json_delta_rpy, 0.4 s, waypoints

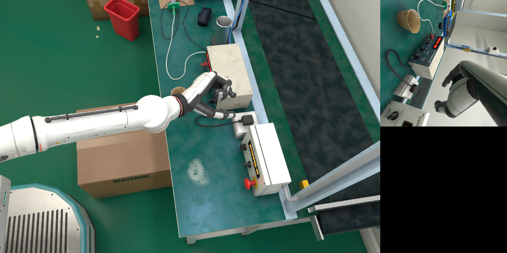R 959 258 937, 86 -21 -46, 26 97 4, 30, tips 21 31 177, 22 103 178, 9 62 105, -14 57 94, -30 55 84. Camera 729 -187 1743, 10 43 -90, 99 -16 4

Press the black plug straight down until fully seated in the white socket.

{"arm": {"position": {"x": -17.7, "y": 3.3, "z": 16.8}, "rotation": {"roll": -0.1, "pitch": 0.6, "yaw": -0.2}, "thumb": {"thumb_x": 0.1, "thumb_y": -0.6, "thumb_z": 0.0}, "index": {"index_x": -0.1, "index_y": -0.4, "index_z": 0.2}, "middle": {"middle_x": -0.1, "middle_y": 0.1, "middle_z": 0.2}, "ring": {"ring_x": -0.1, "ring_y": 0.1, "ring_z": 0.2}, "little": {"little_x": 0.4, "little_y": 0.0, "little_z": 0.0}}}
